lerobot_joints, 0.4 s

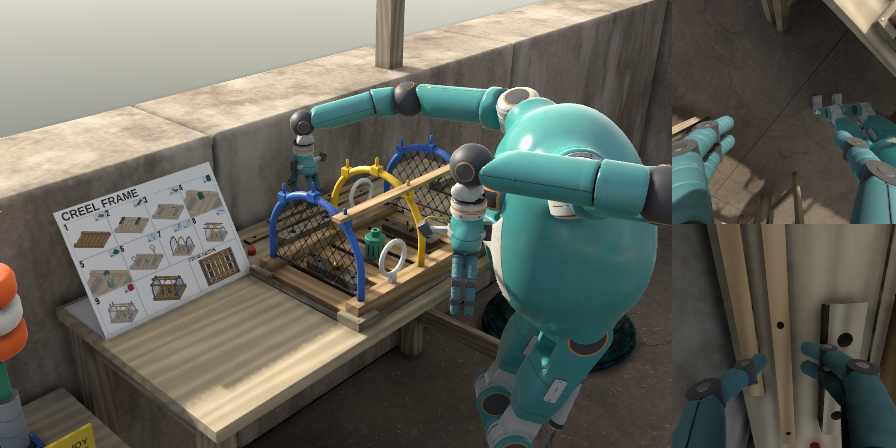R joints 81 59 -82 48 100 -76 -130, 584 -434 55, 0 0 -100, -71 70 0, 36, tips 0 -27 145, 12 26 147, -12 26 146. L joints 85 122 -65 130 -66 88 -69, 269 414 265, 0 1 -100, -16 -99 -1, 110, tips 0 65 145, 12 -63 146, -12 -63 147. Torso joints 477. Base. Camera 491 1551 955, 0 -90 -44, -100 0 0
{"right_j1.pos": 81.2, "right_j2.pos": 58.7, "right_j3.pos": -82.0, "right_j4.pos": 47.9, "right_j5.pos": 100.2, "right_j6.pos": -75.6, "right_j7.pos": -130.3, "right_grip.pos": 29, "right_thumb_x.pos": 0.0, "right_thumb_y.pos": -26.9, "right_thumb_z.pos": 145.2, "right_index_x.pos": 11.5, "right_index_y.pos": 26.5, "right_index_z.pos": 146.7, "right_middle_x.pos": -11.5, "right_middle_y.pos": 26.0, "right_middle_z.pos": 146.4, "left_j1.pos": 85.1, "left_j2.pos": 122.1, "left_j3.pos": -65.1, "left_j4.pos": 130.3, "left_j5.pos": -65.9, "left_j6.pos": 88.0, "left_j7.pos": -69.0, "left_grip.pos": 88, "left_thumb_x.pos": 0.0, "left_thumb_y.pos": 64.7, "left_thumb_z.pos": 145.4, "left_index_x.pos": 11.5, "left_index_y.pos": -62.5, "left_index_z.pos": 146.3, "left_middle_x.pos": -11.5, "left_middle_y.pos": -63.0, "left_middle_z.pos": 146.6, "t1.pos": 476.6, "forward.pos": 0.0, "left.pos": 0.0, "turn_left.pos": 0.0}

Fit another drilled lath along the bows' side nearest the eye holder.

{"right_j1.pos": 78.6, "right_j2.pos": 54.4, "right_j3.pos": -81.5, "right_j4.pos": 42.7, "right_j5.pos": 99.1, "right_j6.pos": -73.2, "right_j7.pos": -132.3, "right_grip.pos": 20, "right_thumb_x.pos": 0.0, "right_thumb_y.pos": -25.0, "right_thumb_z.pos": 145.6, "right_index_x.pos": 11.5, "right_index_y.pos": 23.8, "right_index_z.pos": 146.6, "right_middle_x.pos": -11.5, "right_middle_y.pos": 23.8, "right_middle_z.pos": 146.3, "left_j1.pos": 85.1, "left_j2.pos": 122.2, "left_j3.pos": -65.1, "left_j4.pos": 130.3, "left_j5.pos": -65.9, "left_j6.pos": 88.0, "left_j7.pos": -69.0, "left_grip.pos": 87, "left_thumb_x.pos": 0.0, "left_thumb_y.pos": 65.2, "left_thumb_z.pos": 145.8, "left_index_x.pos": 11.5, "left_index_y.pos": -63.2, "left_index_z.pos": 146.1, "left_middle_x.pos": -11.5, "left_middle_y.pos": -63.3, "left_middle_z.pos": 146.5, "t1.pos": 476.5, "forward.pos": -0.1, "left.pos": 0.0, "turn_left.pos": 0.0}
